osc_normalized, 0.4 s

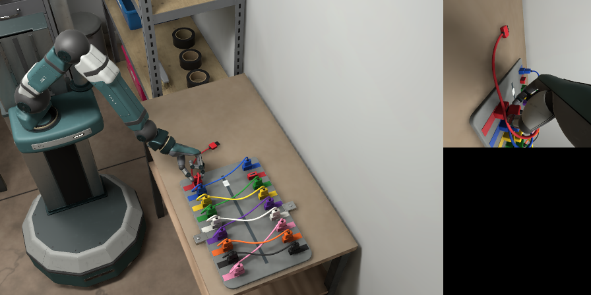R 448 435 51, 67 4 -74, 0 100 5, 9, tips 12 32 123, 17 66 125, 7 45 63. Base. Camera 1447 120 1434, -60 25 -76, 38 92 0

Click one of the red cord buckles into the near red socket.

[0.005, 0.001, -0.039, 0.029, 0.000, -0.011, 1.00, 0.000, 0.000, 0.000, 0.000, 0.000, 0.000, 0.000, 0.000, 0.000, 0.000, 0.000, 0.000]
